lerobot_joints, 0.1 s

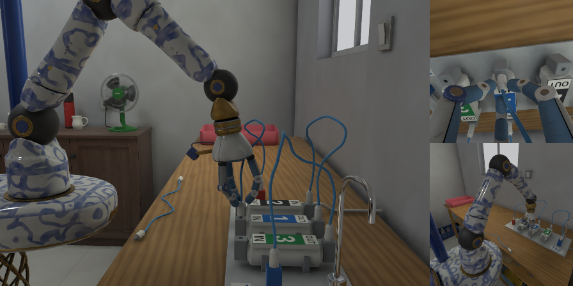R joints 0 28 -7 106 4 37 -62, 548 -49 113, 17 -3 -99, 60 80 8, 20, tips 0 -17 147, 16 9 147, -16 9 147. Torso joints 513. Base. Camera 548 -875 384, -7 98 -17, 100 7 -1
{"j1.pos": -0.4, "j2.pos": 27.6, "j3.pos": -7.2, "j4.pos": 105.9, "j5.pos": 4.3, "j6.pos": 36.9, "j7.pos": -61.5, "grip.pos": 14, "thumb_x.pos": 0.0, "thumb_y.pos": -17.3, "thumb_z.pos": 146.6, "index_x.pos": 15.7, "index_y.pos": 8.7, "index_z.pos": 146.9, "middle_x.pos": -15.6, "middle_y.pos": 9.1, "middle_z.pos": 147.1, "t1.pos": 513.4, "forward.pos": 0.0, "left.pos": 0.0, "turn_left.pos": 0.0}

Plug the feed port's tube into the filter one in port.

{"j1.pos": -0.5, "j2.pos": 27.6, "j3.pos": -7.2, "j4.pos": 105.8, "j5.pos": 4.3, "j6.pos": 37.0, "j7.pos": -61.4, "grip.pos": 7, "thumb_x.pos": 0.0, "thumb_y.pos": -12.9, "thumb_z.pos": 146.5, "index_x.pos": 10.9, "index_y.pos": 6.1, "index_z.pos": 146.6, "middle_x.pos": -10.7, "middle_y.pos": 6.2, "middle_z.pos": 147.1, "t1.pos": 513.4, "forward.pos": 0.0, "left.pos": -0.1, "turn_left.pos": 0.0}
